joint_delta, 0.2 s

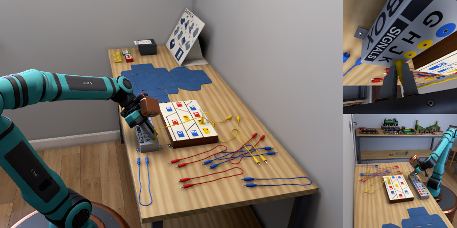R joints -28 -24 137 -45 68 100, 430 35 862, 39 -53 -75, 80 59 0, 11. Camera 20 -981 1604, 37 78 -51, 90 -43 1

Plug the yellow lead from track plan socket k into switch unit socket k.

R508505506510488495489
